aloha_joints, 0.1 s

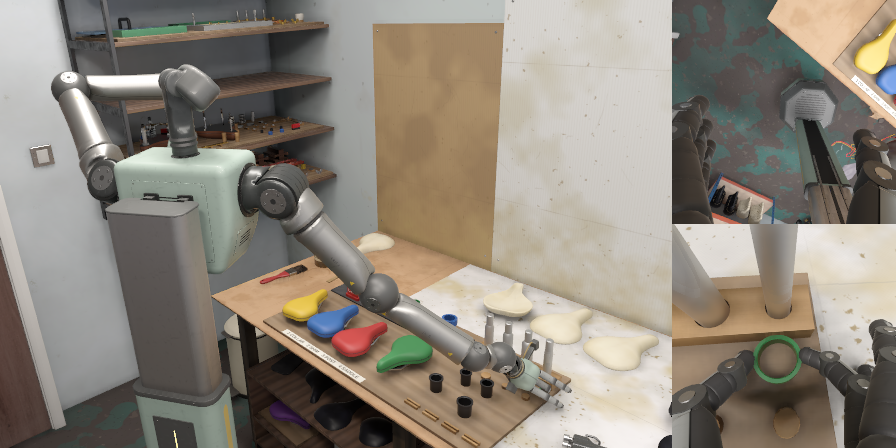R joints 7 35 97 29 -33 -33 50, 284 -859 30, 57 -43 -70, -55 -83 6, 39, tips 0 -35 145, 23 82 144, 0 21 146, -23 79 145. L joints 149 43 -128 116 -79 38 -118, 450 261 538, 0 0 -100, 0 -100 0, 126, tips 0 76 145, 23 -74 147, 0 -74 147, -23 -74 147. Torso joints 870. Base. Camera -1139 -769 1059, 88 29 -36, 29 -95 -5
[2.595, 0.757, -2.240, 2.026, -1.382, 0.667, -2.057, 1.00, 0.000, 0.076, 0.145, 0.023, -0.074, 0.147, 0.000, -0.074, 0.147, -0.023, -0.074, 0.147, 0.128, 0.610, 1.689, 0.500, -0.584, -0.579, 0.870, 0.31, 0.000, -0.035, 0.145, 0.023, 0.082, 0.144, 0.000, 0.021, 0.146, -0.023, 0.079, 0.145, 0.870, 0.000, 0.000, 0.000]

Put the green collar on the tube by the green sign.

[2.595, 0.758, -2.241, 2.025, -1.382, 0.666, -2.059, 1.00, 0.000, 0.076, 0.145, 0.023, -0.074, 0.147, 0.000, -0.074, 0.147, -0.023, -0.074, 0.147, 0.131, 0.517, 1.627, 0.747, -0.626, -0.683, 1.007, 0.19, 0.000, -0.021, 0.142, 0.023, 0.082, 0.144, 0.000, 0.004, 0.140, -0.023, 0.078, 0.145, 0.871, 0.000, 0.000, 0.000]
